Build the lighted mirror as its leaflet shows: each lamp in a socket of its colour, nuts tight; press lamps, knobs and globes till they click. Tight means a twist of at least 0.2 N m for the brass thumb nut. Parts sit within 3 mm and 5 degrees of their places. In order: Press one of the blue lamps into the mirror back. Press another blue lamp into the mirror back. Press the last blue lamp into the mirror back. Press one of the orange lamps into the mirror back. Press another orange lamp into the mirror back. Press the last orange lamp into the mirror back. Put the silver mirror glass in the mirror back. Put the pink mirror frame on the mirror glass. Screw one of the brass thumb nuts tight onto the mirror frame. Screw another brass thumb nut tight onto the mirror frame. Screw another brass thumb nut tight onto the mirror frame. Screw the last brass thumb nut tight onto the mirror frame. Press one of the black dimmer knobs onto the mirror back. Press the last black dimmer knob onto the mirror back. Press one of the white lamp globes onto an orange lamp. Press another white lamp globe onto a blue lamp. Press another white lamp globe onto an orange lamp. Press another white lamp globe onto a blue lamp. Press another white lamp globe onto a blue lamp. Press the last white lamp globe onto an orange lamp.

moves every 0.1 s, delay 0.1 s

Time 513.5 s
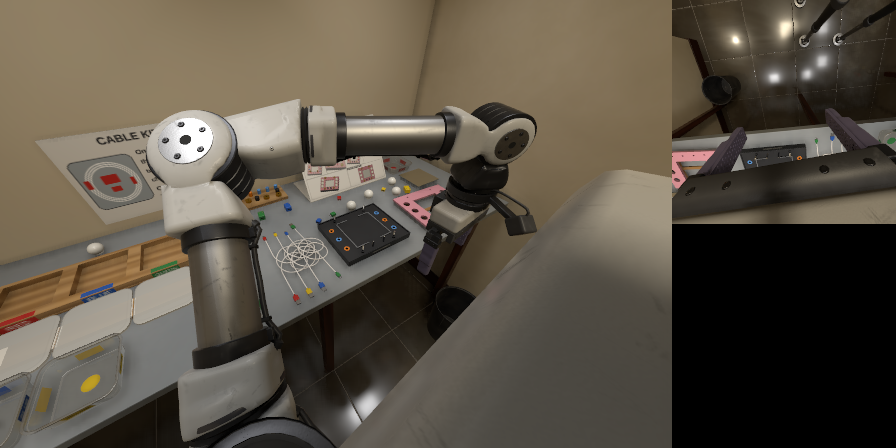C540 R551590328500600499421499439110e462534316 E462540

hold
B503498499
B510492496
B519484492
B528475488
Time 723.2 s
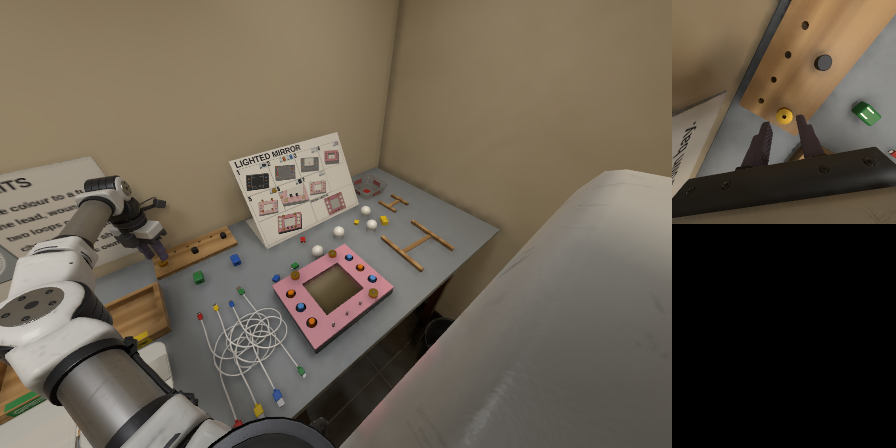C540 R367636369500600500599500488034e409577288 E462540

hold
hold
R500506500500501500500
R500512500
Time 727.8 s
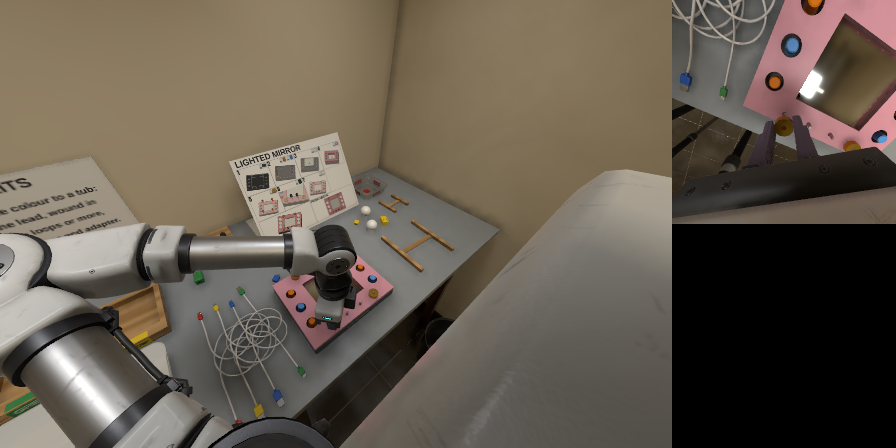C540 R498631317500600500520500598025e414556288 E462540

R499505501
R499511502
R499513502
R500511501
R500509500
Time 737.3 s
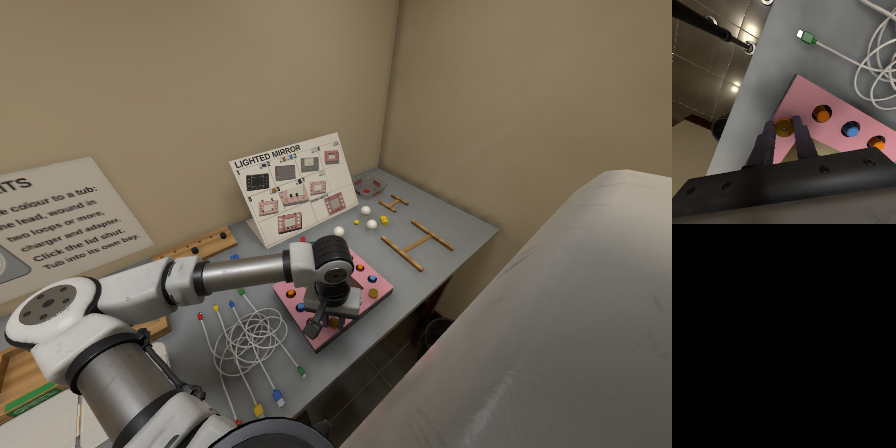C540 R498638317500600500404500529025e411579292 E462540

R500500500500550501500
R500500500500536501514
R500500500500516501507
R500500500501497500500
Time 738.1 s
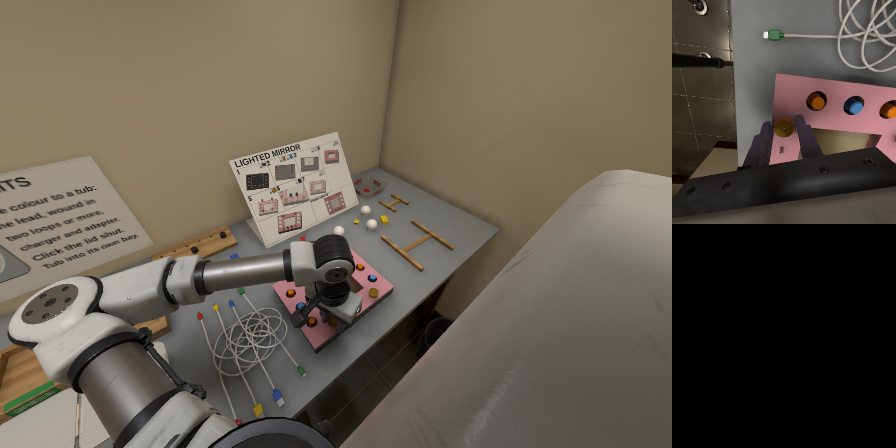C540 R498637317500600500410500544032e411580292 E462540

R500500500500438499500
R500500500500437499500
R500500500500437500500
R500500500500438500500
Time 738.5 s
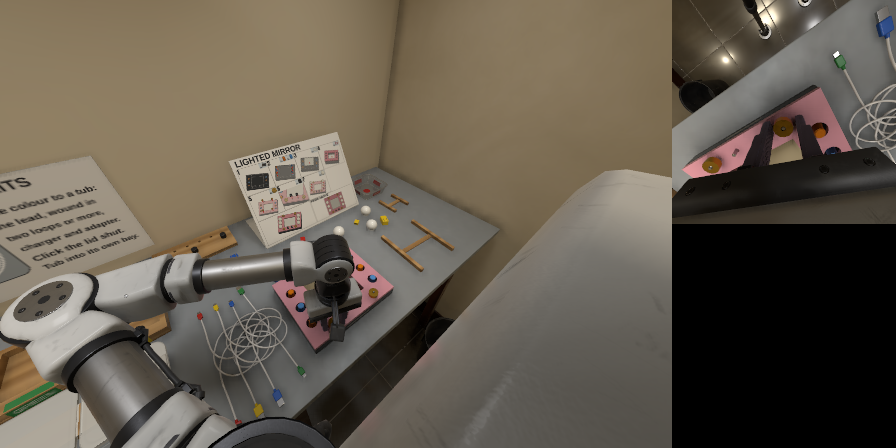C540 R498637317500600500409500458032e411577292 E462540

R500500500500438500500e500496500
R500500500501438500500
R500500500501438500500
R500500500500438499500
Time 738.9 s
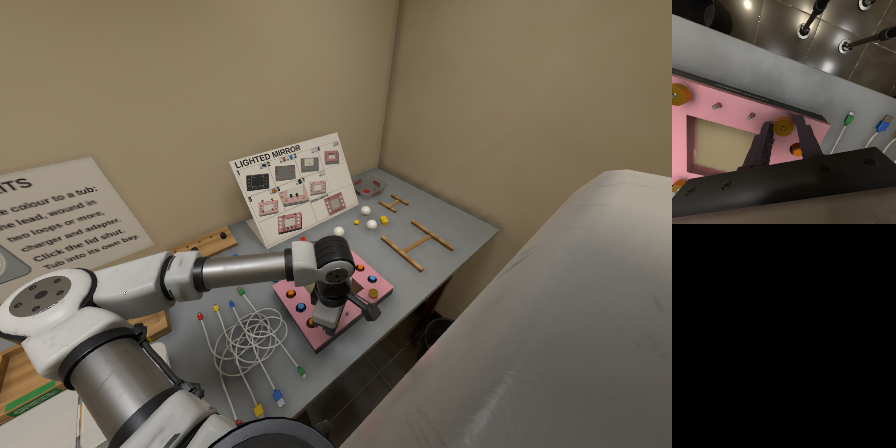C540 R498638317499600500475500403032e412575292 E462540

R500500500500437499500
R500500500500437500500
R500500500500438500500
R500500500501438500500
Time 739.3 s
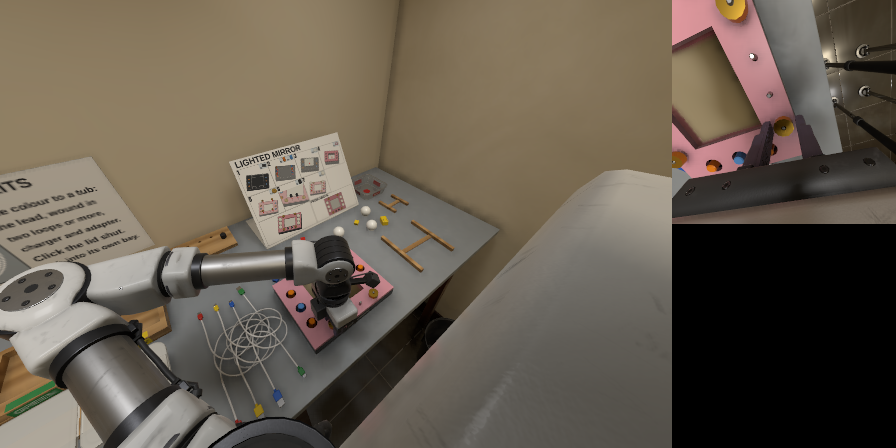C540 R498638317499600500560500420032e412571292 E462540

R500500500501438500500
R500500500500438499500e501493498
R500500500500437499500
R500500500500437499500
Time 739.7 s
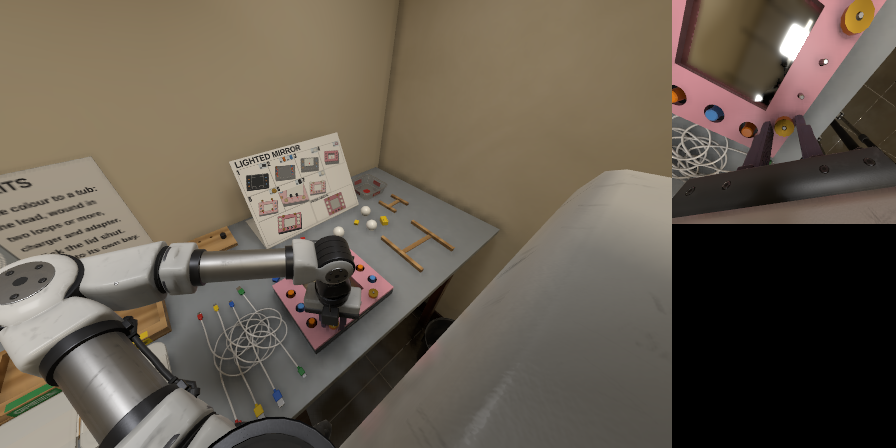C540 R498638317500600500600500496032e412567291 E462540

R500499500500438500500
R500499500500438500500e502490499
R500500500500438500500
R500500500500441500485
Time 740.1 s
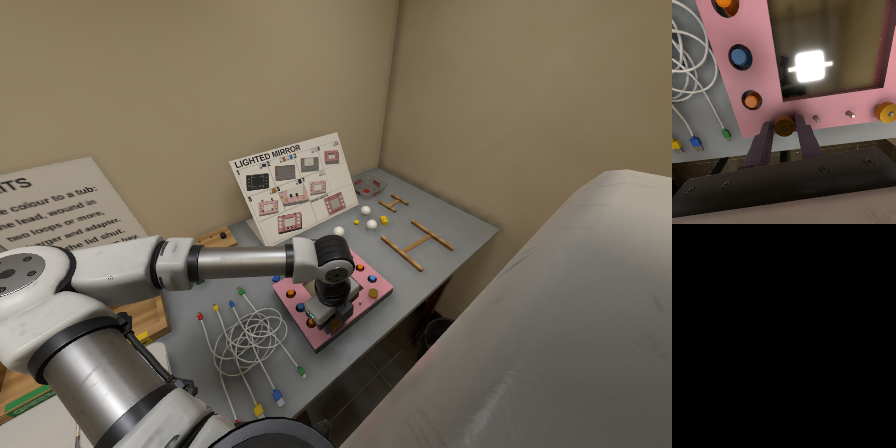C540 R498638317500600500566500575032e413563291 E462540

R500500500500458500500
R500500500500478500500
R500500500500492500500
hold
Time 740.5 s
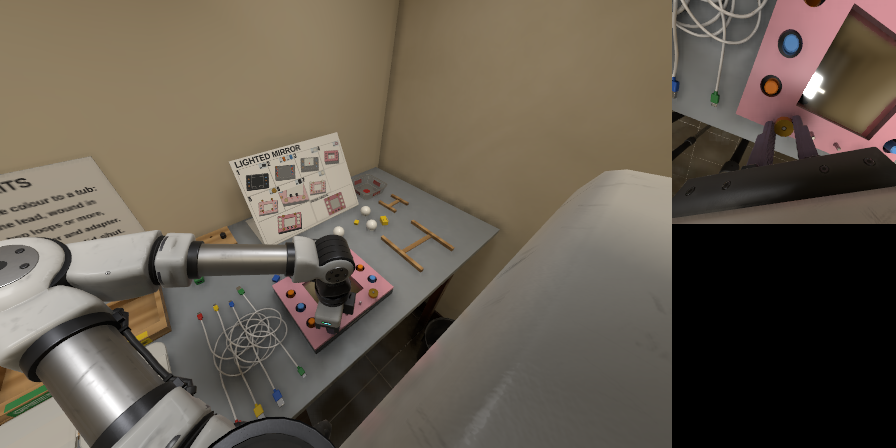C540 R498637317500600500520500598025e414559290 E462540

hold
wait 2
R500500500500520500500
R500500500500540500500e497511501
R500501500500552500500
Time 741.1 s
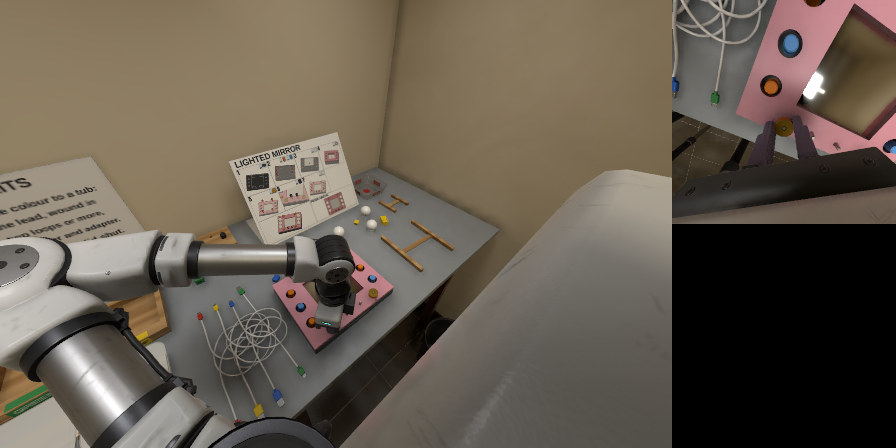C540 R498637317500600500529500596025e414559291 E462540

R500501500500555500500
R500501500500557501500
R500501499500557501500
R500501499500557500500e499512501
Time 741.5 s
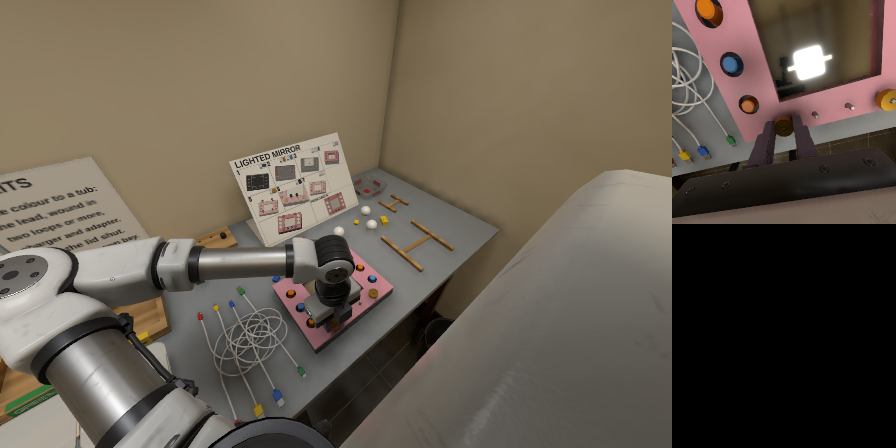C540 R498638317500600500587500549025e413564291 E462540

R500501499499557500500
R499501499499558500500
R499501499500558501500
R499501499500557501500e500511502
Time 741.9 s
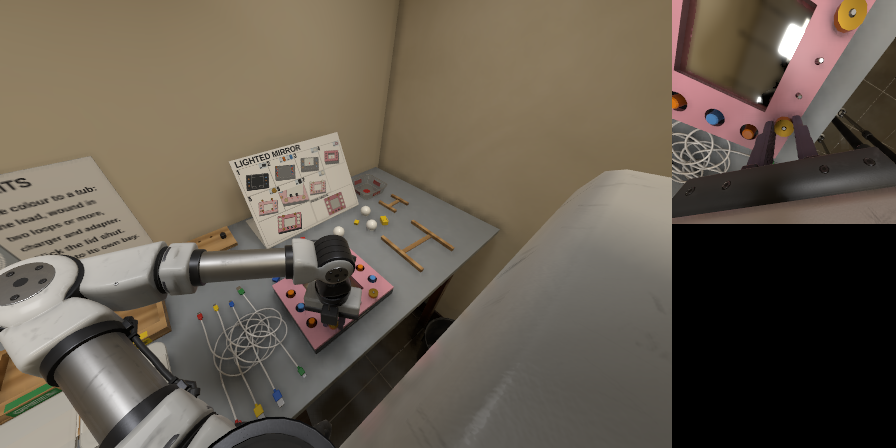C540 R498638317500600500595500470025e412568291 E462540

R499501499500557501500
R499501499499557501500
R499501499499558501500
R499501499499558501500
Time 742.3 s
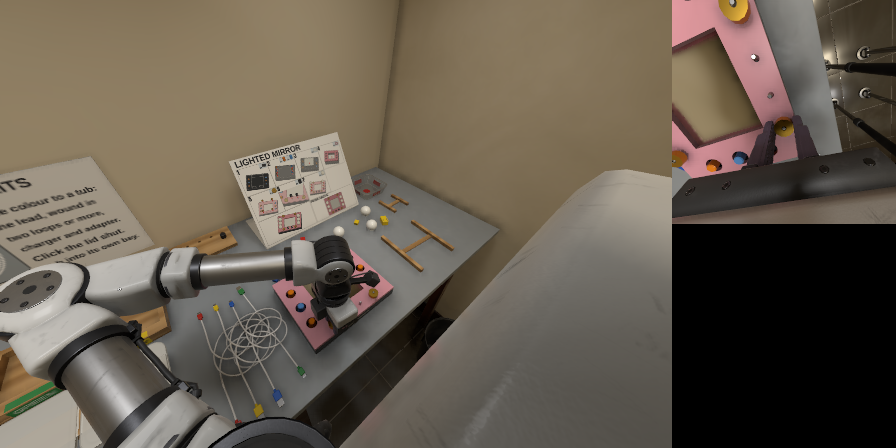C540 R498638317500600500543500410025e412572292 E462540

R499501500500557500500
R499501500500557500500e500510500
R499501500500557501500
R499501500500558501500
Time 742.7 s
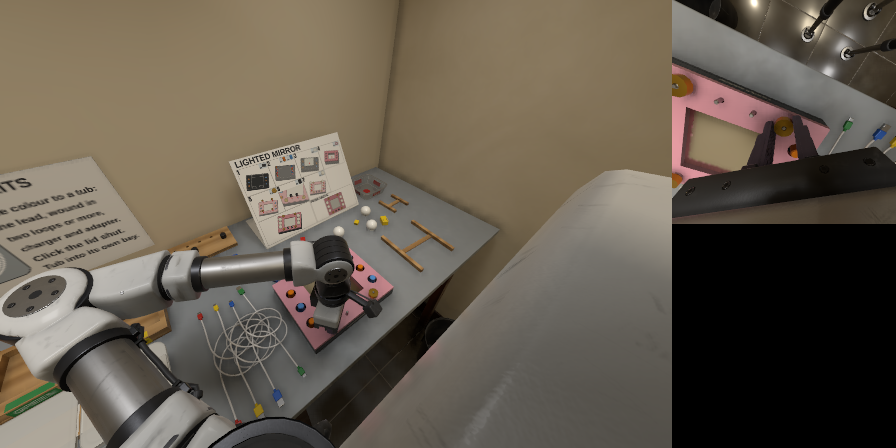C540 R498638317500600500463500407025e411575292 E462540

R499501500500558501500
R499501500500557501500e500508501
R499501500500557501500
R499501500500557501500
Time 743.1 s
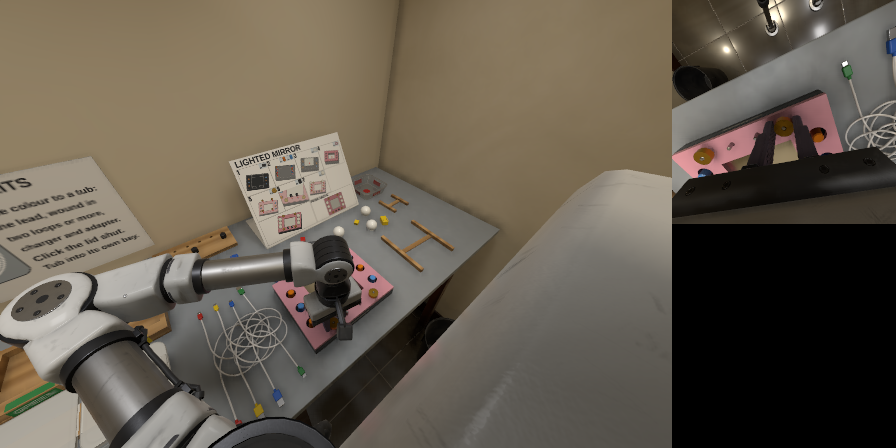C540 R498638317500600500407500463025e411578292 E462540

R499501500500557501500
R499501500500557501500e502507502
R499501500500556501500
R499501500500547501500
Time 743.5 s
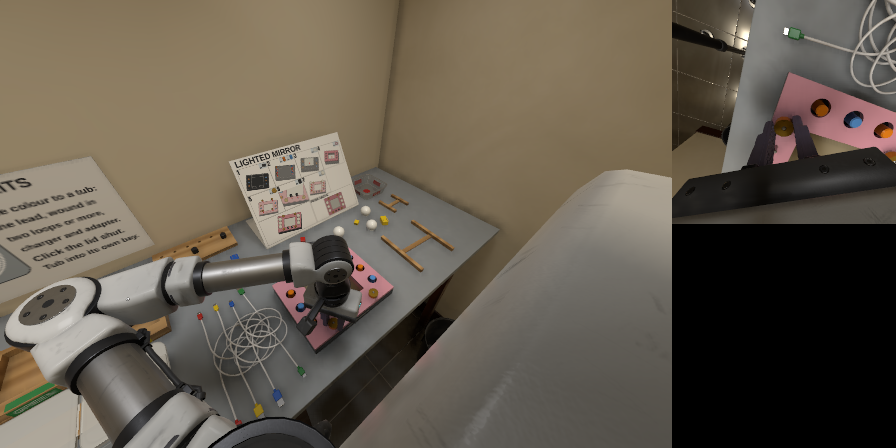C540 R498638317500600500410500543025e411580292 E462540

R500501500500535501515
R500501500500516501507
R500501500500497501500
R499501500500471500500
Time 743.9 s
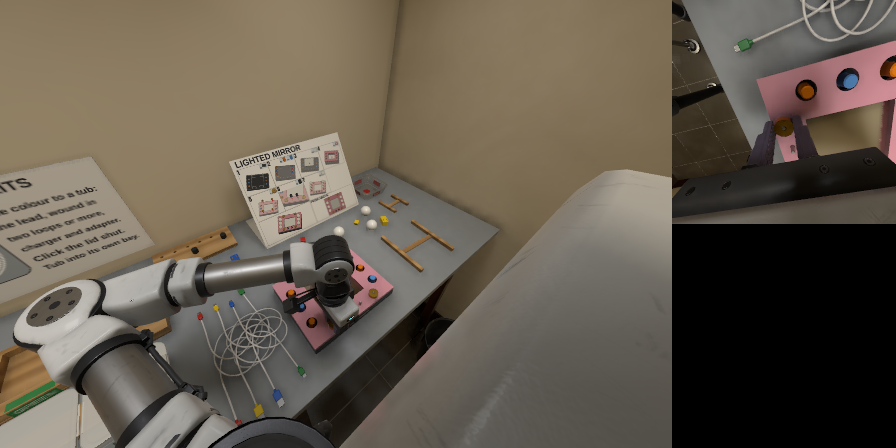C540 R498638317500600500441500581025e411581293 E462540

R500500500500450500500
R500499500500439500500e500496500
R500500500500437500500
R500500500500437500500
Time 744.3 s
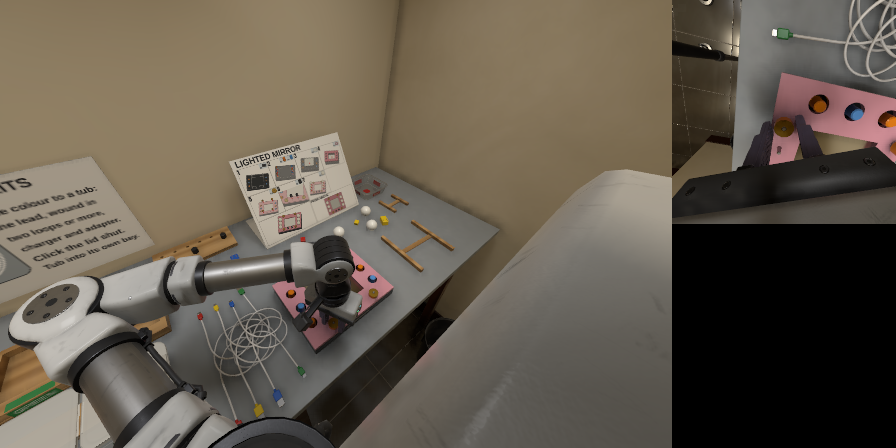C540 R498638317500600500406500535032e411580293 E462540

R500500500500438500500
R500500500500438500500
R500500500501438500500e499495499
R500500500501438500500
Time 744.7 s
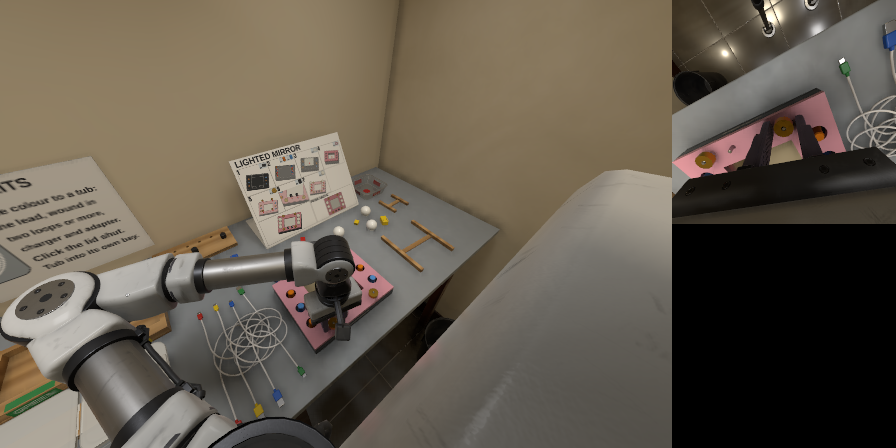C540 R498638317500600500414499449032e411577292 E462540

R500500500500438499500
R500500500500437499500
R500500500500437499500
R500500500500438500500
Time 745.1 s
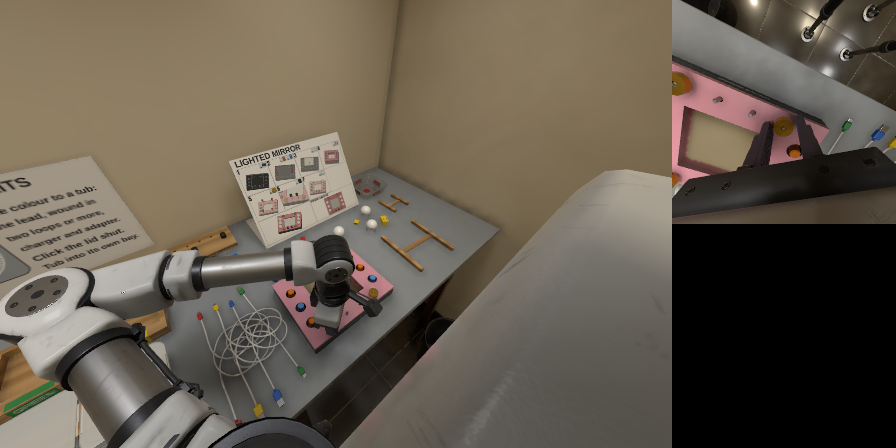C540 R498638317500600500486500401032e412574292 E462540

R500500500500438500500e501493500
R500500500500438500500
R500500500501438500500
R500500500501437500500
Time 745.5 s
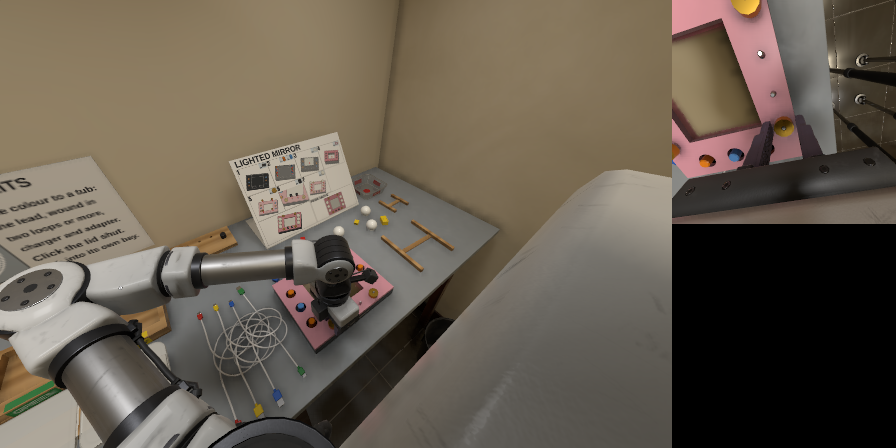C540 R498638317500600500568500427032e412571292 E462540

R500500500500437499500e502494499
R500500500500438499500
R500500500500438500500
R500500500500438500500
